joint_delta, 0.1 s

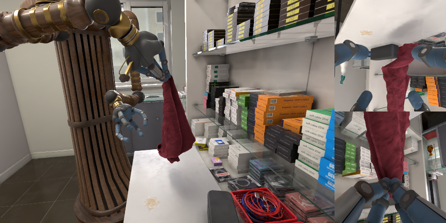R joints 54 76 -83 86 122 -73 -112, 741 -175 1243, -3 78 -62, -72 41 56, 3, tips 0 -9 181, 8 2 183, 1 14 184, -12 -2 184. L joints -73 -11 11 116 -44 -70 10, 498 -124 963, 83 -14 -54, -26 76 -59, 100, tips 0 60 179, 60 0 179, 0 -60 179, -60 0 179. Torso joints 516. Camera 1159 -672 1273, -61 75 -24, 78 62 -4

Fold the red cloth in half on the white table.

R499500500499501498499497t500517490i472498485m498471483r531502484 L500500500500500500500501t500500500i500500500m500500500r500500500
